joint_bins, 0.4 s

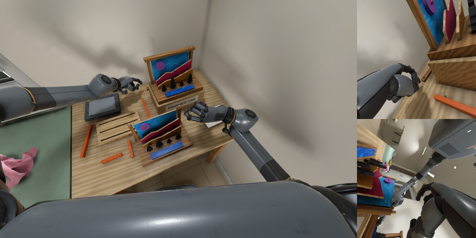R joints -11 33 -16 108 -47 59 12, 446 -81 217, 73 68 -8, -59 68 43, 30, tips 17 15 108, 27 78 109, 6 44 75, -13 40 67. L joints 69 62 -104 74 -32 4 138, 685 208 81, 14 -16 -98, -92 34 -19, 0, tips 35 -77 94, 30 -110 120, 6 -41 65, -13 -38 59. Torso joints 637. Base. Head -4 57. Camera 119 -5 638, 54 -4 -84, -8 -100 0

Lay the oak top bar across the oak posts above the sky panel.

128 128 128 128 128 128 128 80 128 128 128 128 128 128 128 128 128 128 128 128 105 87 150 76 136 138 107 0 128 128 128 128 128 128 128 128 128 128 128 128 128 128 128 128 128 128
